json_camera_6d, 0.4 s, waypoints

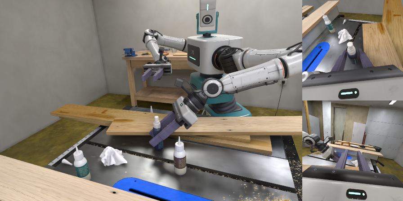R -7 -92 801, -26 38 -89, -96 -3 27, 36. L 9 130 688, -71 66 24, -3 -37 93, 49. Camera 424, -8 -93 -37
{"right": {"position": [-0.007, -0.092, 0.801], "rotation": [-0.077, -0.925, -0.372, -0.963, -0.028, 0.270], "gripper": 0.036}, "left": {"position": [0.009, 0.130, 0.688], "rotation": [-0.701, -0.654, -0.285, -0.033, -0.369, 0.929], "gripper": 0.049}}

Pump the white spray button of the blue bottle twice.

{"right": {"position": [-0.006, -0.092, 0.801], "rotation": [-0.078, -0.925, -0.371, -0.963, -0.027, 0.270], "gripper": 0.036}, "left": {"position": [0.009, 0.130, 0.687], "rotation": [-0.700, -0.654, -0.285, -0.034, -0.369, 0.929], "gripper": 0.009}}
